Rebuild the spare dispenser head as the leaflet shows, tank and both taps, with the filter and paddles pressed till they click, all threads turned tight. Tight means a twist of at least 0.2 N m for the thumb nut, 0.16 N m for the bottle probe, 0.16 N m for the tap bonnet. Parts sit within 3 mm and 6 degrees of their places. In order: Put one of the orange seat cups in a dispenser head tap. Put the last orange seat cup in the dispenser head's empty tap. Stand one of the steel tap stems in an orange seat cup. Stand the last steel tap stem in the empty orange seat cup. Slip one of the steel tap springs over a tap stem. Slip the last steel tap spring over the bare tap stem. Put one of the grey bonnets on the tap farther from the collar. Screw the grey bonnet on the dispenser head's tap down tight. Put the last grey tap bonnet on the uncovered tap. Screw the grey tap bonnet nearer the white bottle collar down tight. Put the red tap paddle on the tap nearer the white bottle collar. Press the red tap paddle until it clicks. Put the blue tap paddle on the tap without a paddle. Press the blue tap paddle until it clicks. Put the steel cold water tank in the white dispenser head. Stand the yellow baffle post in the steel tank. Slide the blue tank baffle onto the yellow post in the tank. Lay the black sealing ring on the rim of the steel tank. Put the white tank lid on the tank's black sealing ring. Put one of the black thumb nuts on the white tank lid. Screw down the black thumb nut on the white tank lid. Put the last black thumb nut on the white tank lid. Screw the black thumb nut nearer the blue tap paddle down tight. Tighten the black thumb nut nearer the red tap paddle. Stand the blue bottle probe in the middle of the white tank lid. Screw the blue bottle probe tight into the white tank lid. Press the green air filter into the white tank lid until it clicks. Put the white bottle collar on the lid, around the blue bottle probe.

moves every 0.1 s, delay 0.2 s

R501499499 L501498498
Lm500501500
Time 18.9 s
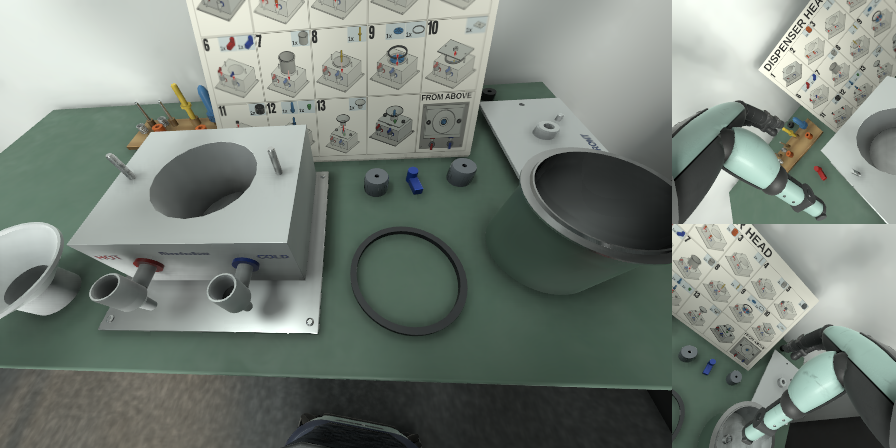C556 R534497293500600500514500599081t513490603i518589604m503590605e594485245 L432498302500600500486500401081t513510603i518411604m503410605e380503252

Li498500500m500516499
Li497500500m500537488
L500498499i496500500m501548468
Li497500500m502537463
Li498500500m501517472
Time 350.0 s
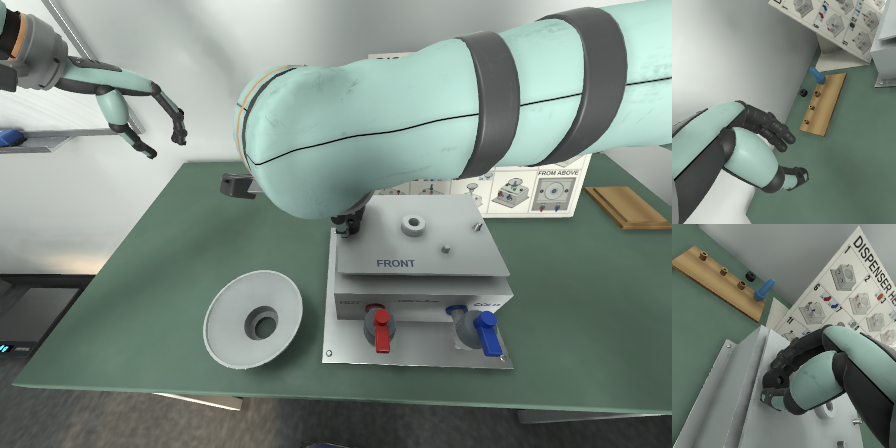C548 R499561308501600499518501598023t513522605i521556606m505558607e570515280 L435540329500600500445501417028t512481605i520441605m506440606e375524261

R501499499501446501500t500496500i499505500m500505498
R500499499501446501500t500498500m500503499e519561499
R501499499500446501500
R502500500500446501500e498542499
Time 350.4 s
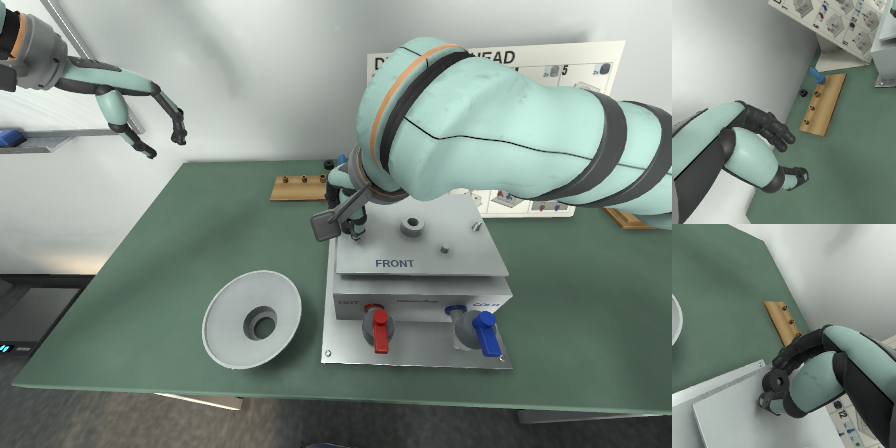C549 R499561307501600500432501573032t513517605i520561606m505562605e583542282 L435540329500600500445500417028t512481605i520441605m506440606e375524260

R501499500500446501500
R501499499500446500500t500504500i500496500m500497500e481519504
R500499499500446500500t500506500i500494500m500494500
R500499499500450501500i500494500
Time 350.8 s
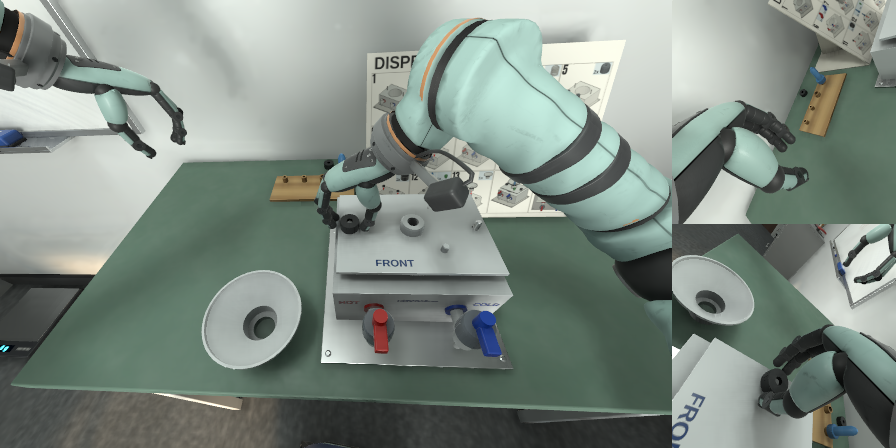C549 R500561308501600500400501510031t513518605i520561606m505561606e579555282 L435540329500600500445500417028t512481605i520441605m506440606e374524260

R500498499501470501500t500501500i500494500m500494500
R500499499501495500500i500494500m500494500
R501499498500522499500i500493500m500494500
R502499498500543499500i500499499m500494499e521506493
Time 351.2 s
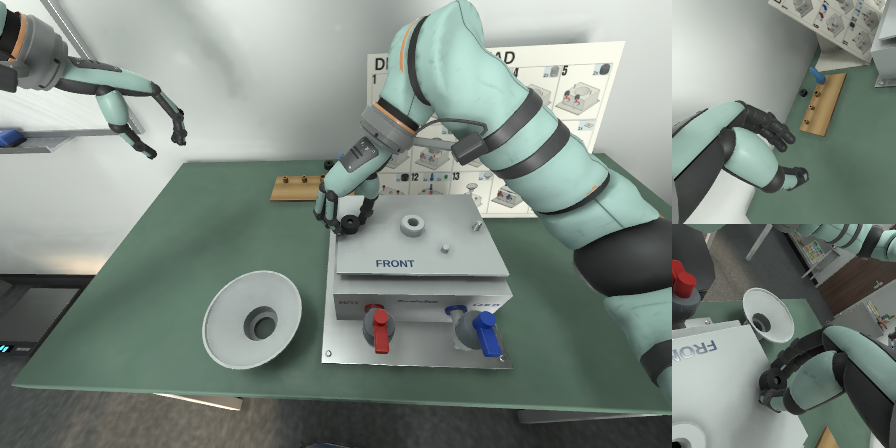C549 R499561308499600500406499465022t514520605i520554606m505554606e573554284 L435540329500600500445500417028t512481605i520441605m506440606e375524260

R502499499501552499500t500505499i499497499m500498499
R502499499501554500500t502510498i499495498m500496498e520489495
R502499499500554500500t502515497i499492498m500493497
R501498499500554500500t502515496i499491497m500491496e505469500
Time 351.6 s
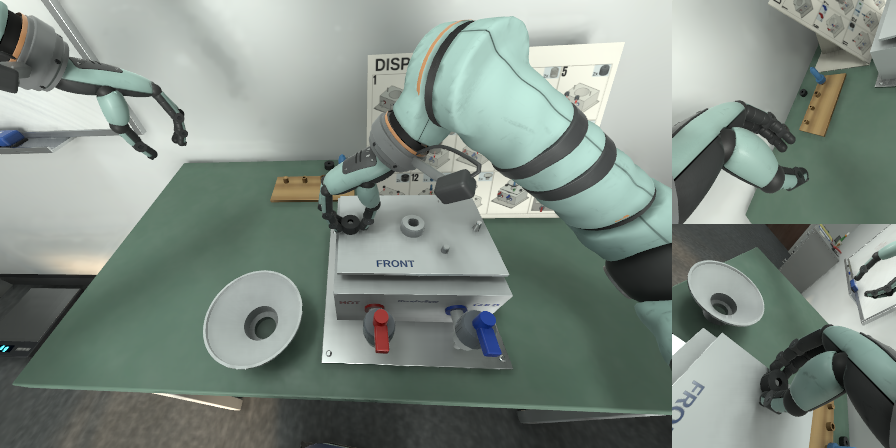C548 R500561308501600500407501536020t512520605i520553606m505554606e582552282 L435540329500600500445500417028t512481605i520441605m506440606e375524260

R501498499501554500500
R501498498501554500500
R501498498501554500500m499490496
R501498498501554500500t503513497
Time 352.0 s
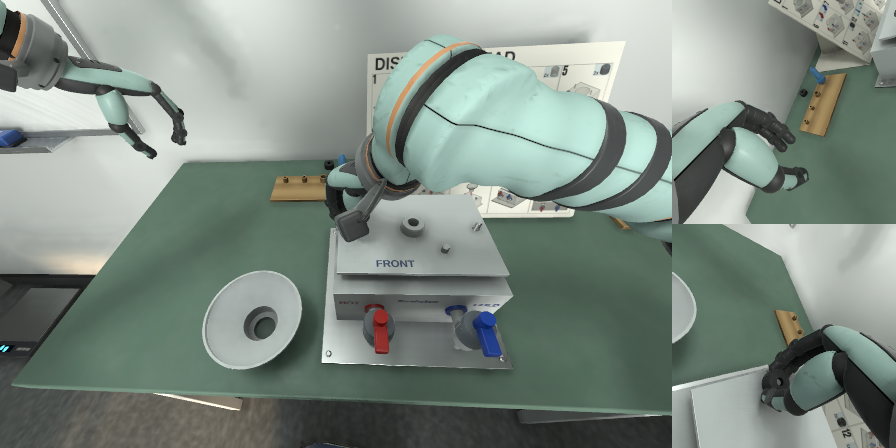C549 R499561308501600499472501596018t512522604i521551605m506554606e581534282 L435540329500600500445500417028t512481605i520441605m506440606e375524260

R501498498501554500500e458442493
R501497498501550499500t502509498i498494499m500492497
R501497497501533499500t500503499i499498499m500497499
R501497497501509500500t499499500i500500499m500501500e491496499
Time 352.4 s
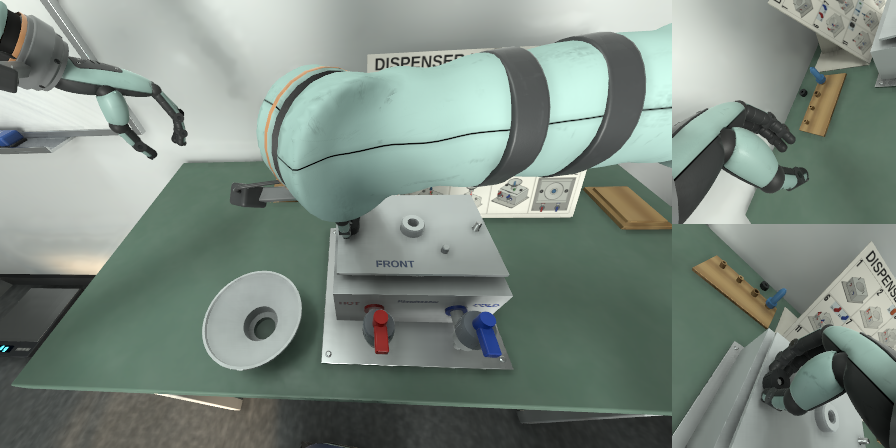C548 R500562308500600499540501592018t513522604i521552606m505554606e564509278 L435540329500600500445500417028t512481605i520441605m506440606e375524260

R501498498500480500500t499498500i500500499m500501500
R501498498500457500500t500497500i500501500m500501500
R501498498500448501500t500497500i500501500m500501499e542564513
R501499498500446501500t500494500i500506500m500506499
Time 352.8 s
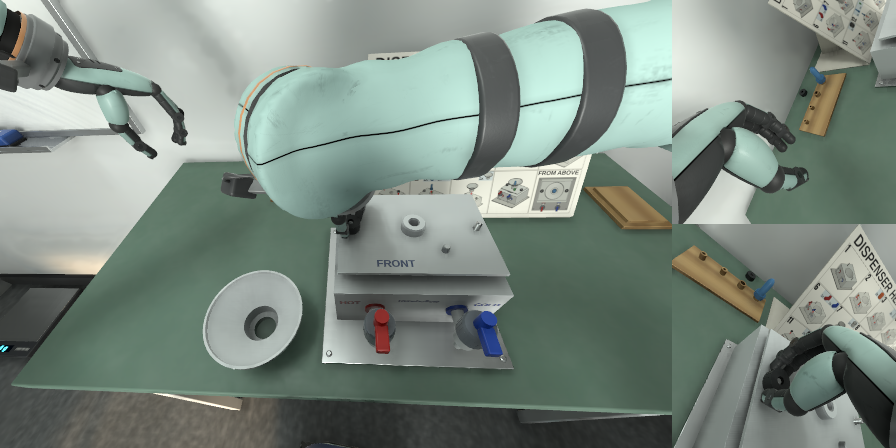C549 R499561308501600499518501598023t512521604i521555605m505557607e570515280 L435540329500600500445500417028t512481605i520441605m506440606e375524260

R501499499501446501500t500497500i499508499
R501499500501446501500t500499500i499506500
R502499500501446500500i499502500m501500500e509552497
R502499500501446501500
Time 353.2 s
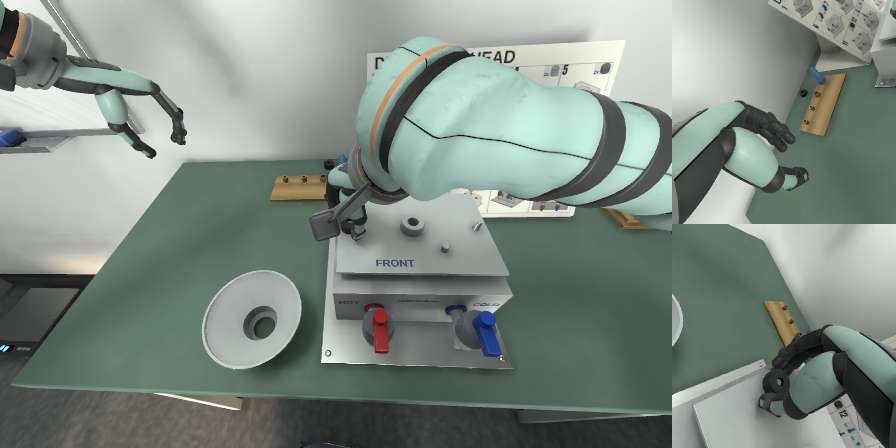C549 R499561307501600499440501580033t512517604i521562605m505563606e583542282 L435540329500600500445501417028t512481605i520441605m506440606e375524260

R501499499500446501500
R500499499500445500500t500503500i500497500m500497500e481519505
R500499499500446500500t500505500i500495500m500494500
R500499499500450501500i500495500
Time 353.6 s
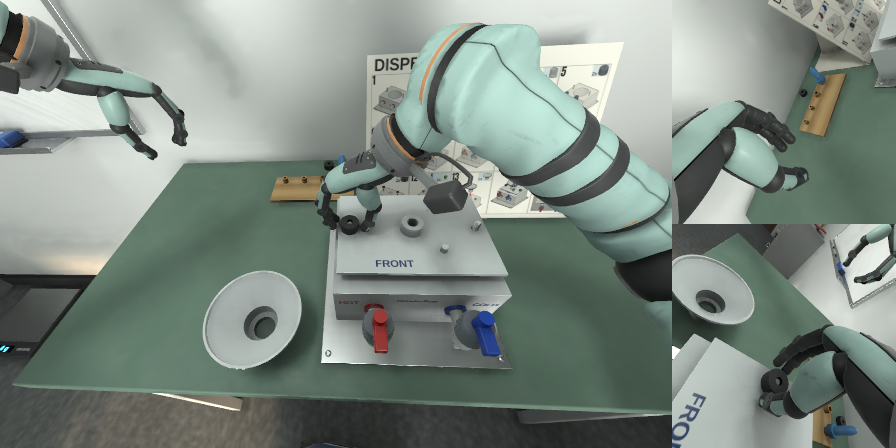C548 R499561308501600500400500509030t512518604i520561605m506561606e579555283 L435540329500600500445500417028t512481605i520441605m506440606e374524260

R501498499500470501500t500499500i500495500m500494500
R501499499500495500500t500499500i500495500m500494500
R501499498501522499500i500495500m500494500e509506497 L501498498
R501499498501543499500i500494500m500498499
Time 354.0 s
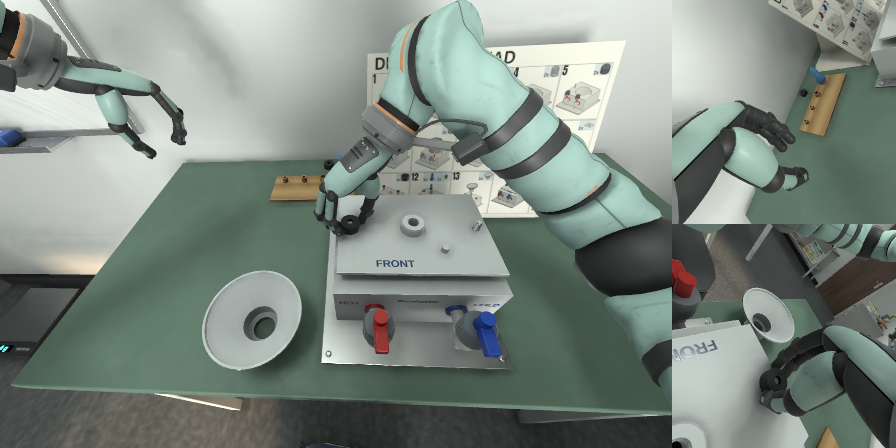C549 R500561308499600500406499465023t513519604i520555605m506554606e573554284 L435540329500600500445500417028t512481605i520441605m506440606e375524260

R502499499500552499500t501506499i499499499m499497498e524498493
R502498500500554500500t501512497i499498498m499495497
R502498500501554500500t501515497i499495498m499492497e514479497
R501498499501554500500t501513497i499494498
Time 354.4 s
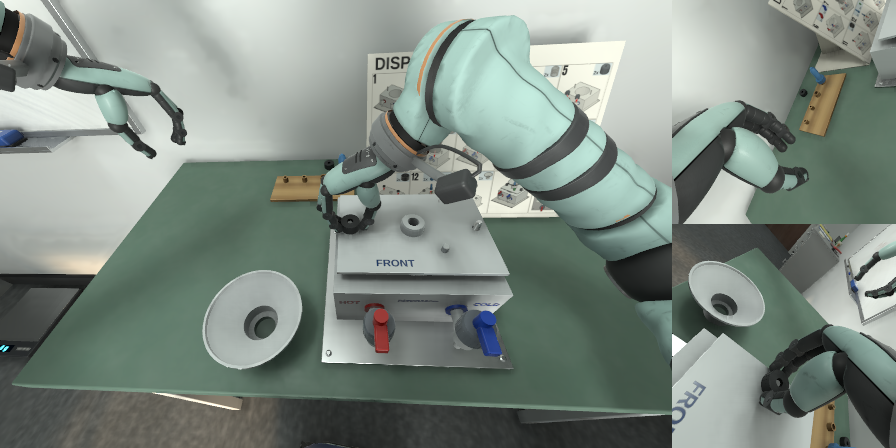C549 R499561308501600500407501536020t513521604i520553605m505554606e582552282 L435540329500600500445500417028t512481605i520441605m506440606e375524260

R501498499501554500500i499493498m500491496
R501498499501554500500
R501498499501554500500e475447501
R501498498501554500500t501511497
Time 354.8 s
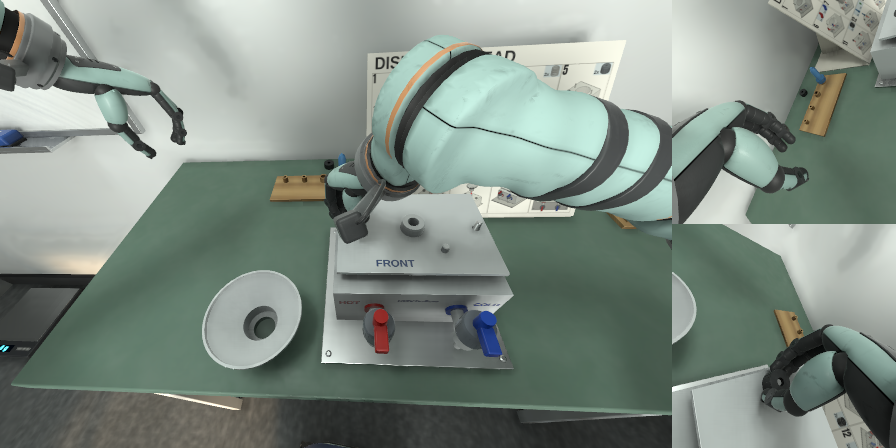C549 R499561308501600499463501593019t513522604i520552605m506554606e581533282 L435540329500600500445500417028t512481605i520441605m506440606e375524260

R501498498501553500500
R502497498501550499500
R502496497501532499500
R501497497
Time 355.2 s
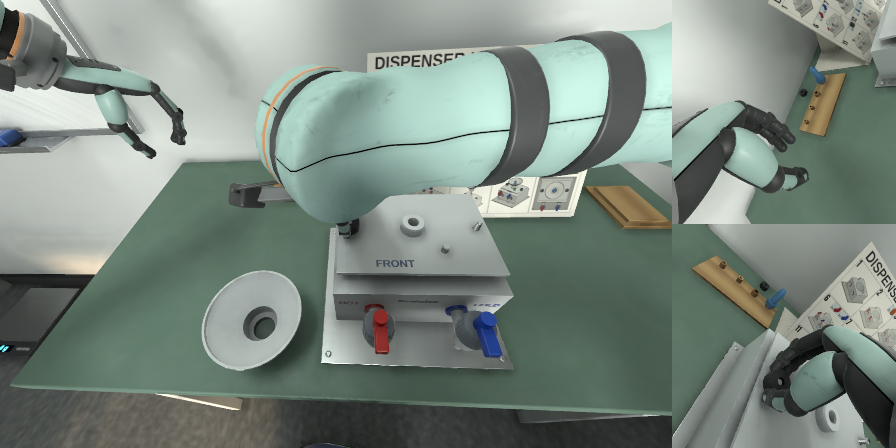C549 R500561308500600499540500592019t512522604i520552605m506555606e564508278 L435540329500600500445500417028t512481605i520441605m506440606e375524260

hold
hold
R501498498
hold
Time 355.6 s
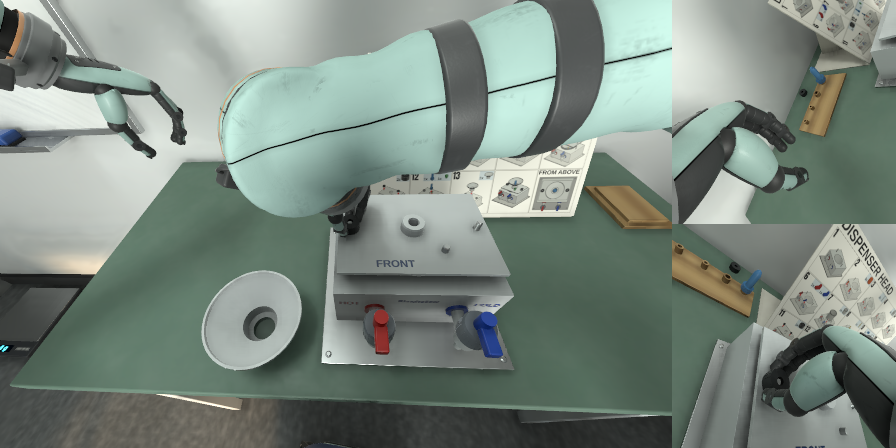C549 R500561308501600500548500587019t513522604i520553605m506555606e561505277 L435540329500600500445500417028t512481605i520441605m506440606e375524260

hold
hold
R500498498500501500500t501509498i499494499m499491497
R500497497500498500500t500504499i500498499m499496499
R500498497500479500500t500499500i500501500m500501500
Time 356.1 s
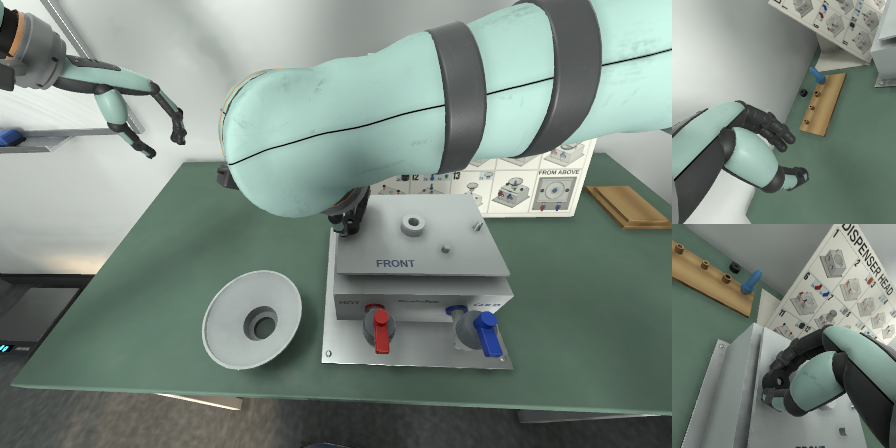C549 R500561308501600500549500587019t513522604i520553605m506555606e561505277 L435540329500600500445500417028t512481605i520441605m506440606e375524260

R500498497499457500500
R501498498499447501500t500497500i500502500m501501499e546562513
R502499499500446501500t500497500i500502500m500501499
R501499499501446501500t500495500i500504500m500503499e531567503
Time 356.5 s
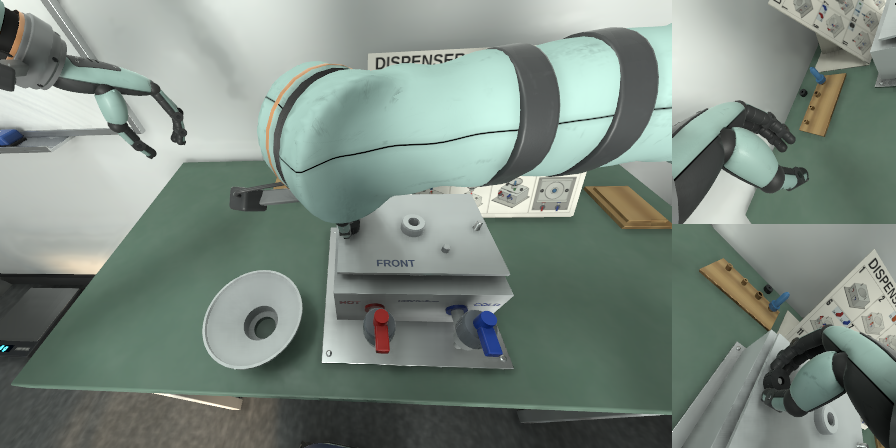C549 R499561307501600499497501600022t513521604i521555605m506558606e574521281 L435540329500600500445500417028t512481605i520441605m506440606e375524260

R501499499501446501500t500497500
R502499500500445500500t500499500i500504500m500503500
R502499500500445500500e500542499
R501499499500446501500t500500501i499502500
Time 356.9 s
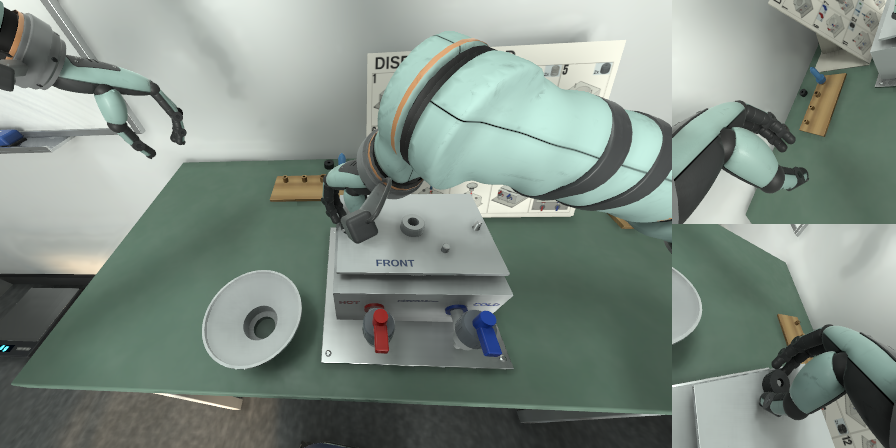C549 R499561307501600500425501566029t512518604i521559605m506561605e584545281 L435540329500600500445501417028t512481605i520441605m506440606e374524260

R500499499500446501500t500502501i499497500m499497500e482521505
R500499499500446501500t500504501i500495500m499495500
R501499499500450501500t500505500i500495500m499495500
R501498499501470500500t500501500i500495500m500495500
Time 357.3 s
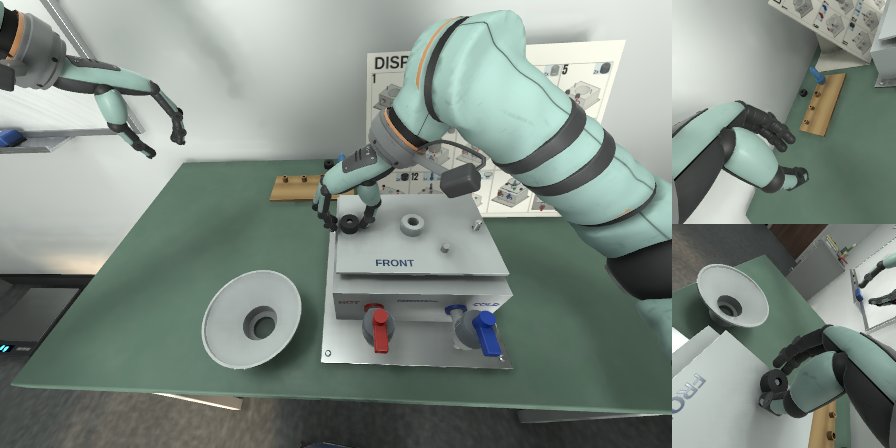C549 R499561307500600500401500489027t513519605i520558605m505559605e577554283 L435540329500600500445500417028t512481605i520441605m506440606e374524260

R500498499501495499500i500495500m500495500
R501499498500522499500i500495500m500495500e509505497
R501499498500543499500i500499500m500495500
R501499499500552500500t500505499i499498499m500499499e524497492
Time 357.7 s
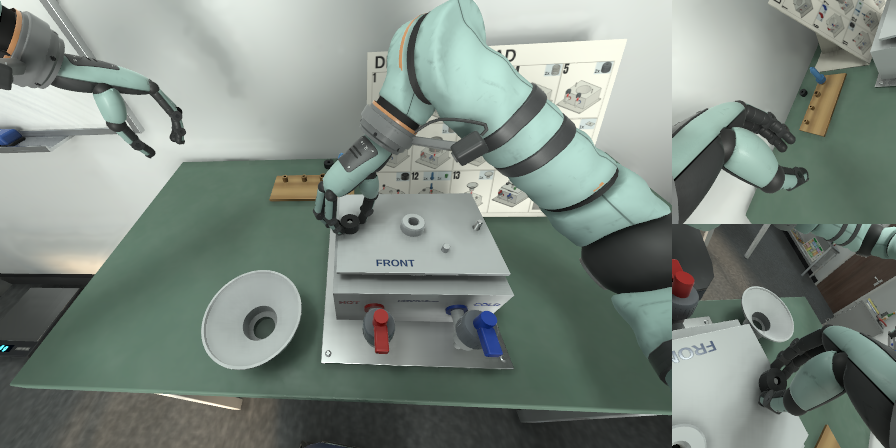C549 R499561307500600500403500478022t513519605i520553606m505553606e576553284 L435540329500600500445500417028t512481605i520441605m506440606e375524260

R501499499501554500500t501510498i499497499m500497498
R501499499501554500500t502515496i499494498m500494497e513478497
R501498499500554500500t503516496i499493498m500493497
R501498499500553500500m500492497
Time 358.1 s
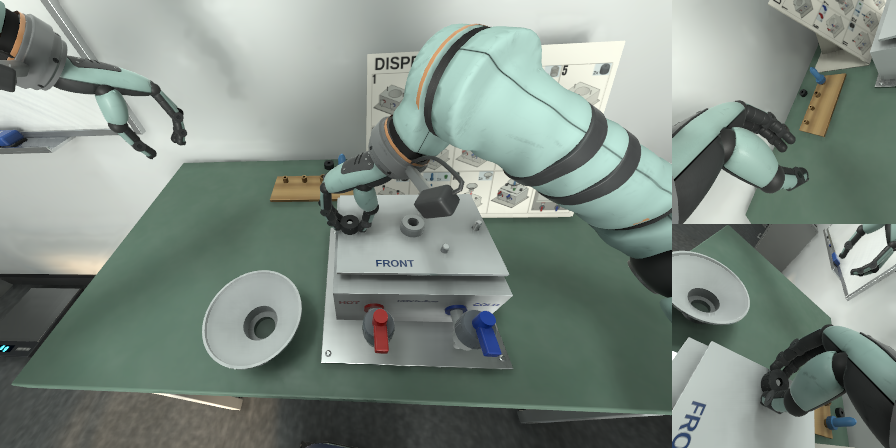C549 R499561308501600500416501555019t511521604i520552605m505554605e584547281 L435540329500600500445500417028t512481605i520441605m506440606e374524260

R500498498501554500500t503514497i499493498e484453502
R500498498501554500500m499492497
R500498498501553500500
R500497498501554499500
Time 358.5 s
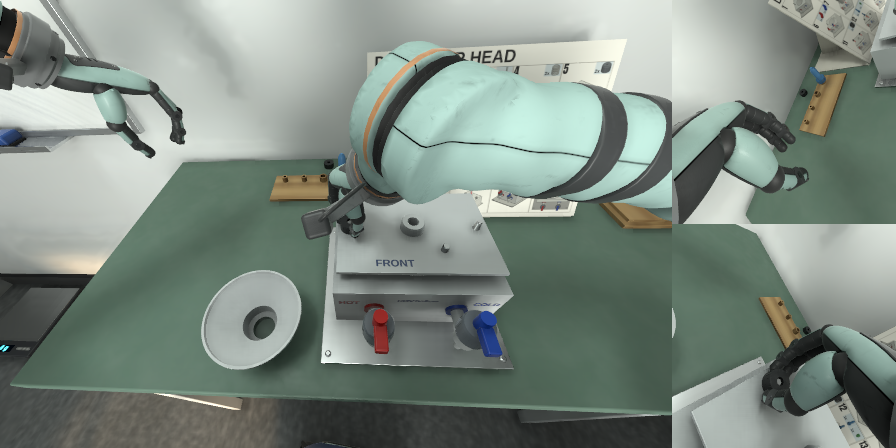C549 R499561308500600499482501598019t511522604i520552605m506554605e578526281 L435540329500600500445500417028t512481605i520441605m506440606e374524260

R500497498501551499500t503510498i499494499m500493498
R500497498501533499500t501503499i499498499m500497499
R501497498501509500500t500499500i500500499m501500500e491496499
R501498498500480500500t500498500i500501499m500500499
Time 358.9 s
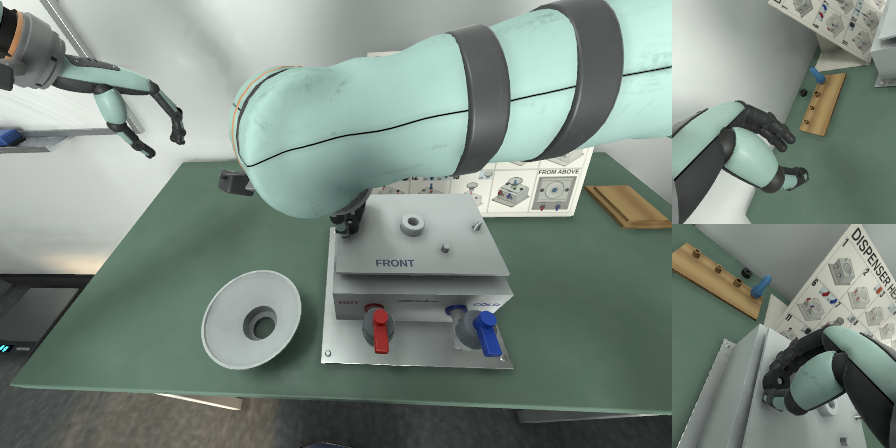C549 R499561308500600499548500588019t511523604i521553606m505555606e561505277 L435540329500600500445500417028t512481605i520441605m506440606e375524260

R501499498500457500500t500497500i500501500m500501499
R501499498500448501500t500497500i500502500m500501499e544562513
R501498499500446501500t500495500i500506500m500505499
R501499499501446500500t501497500i499507500
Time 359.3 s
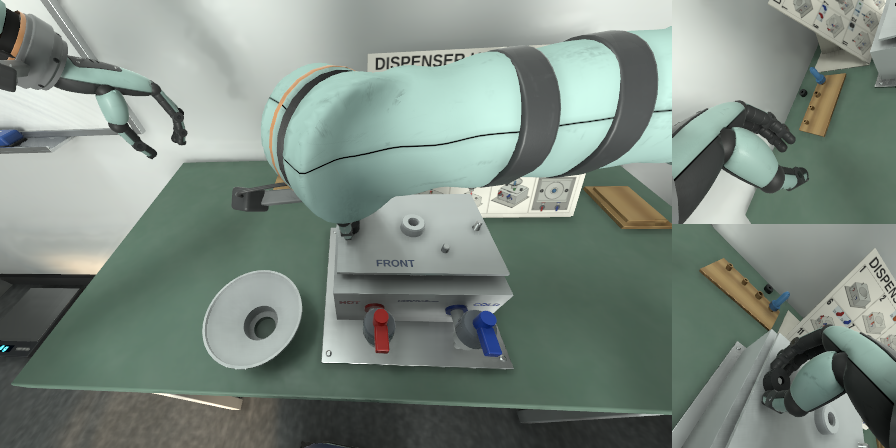C549 R499561307500600499497501600024t511520604i521556605m505558606e575521281 L435540329500600500445500417028t512481605i520441605m506440606e375524260

R501499499501446500500i499505500e521559499
R501499499500446501500t502500500m500501500
R502499500500446501500
R501499500500446501500m500499500e490532502
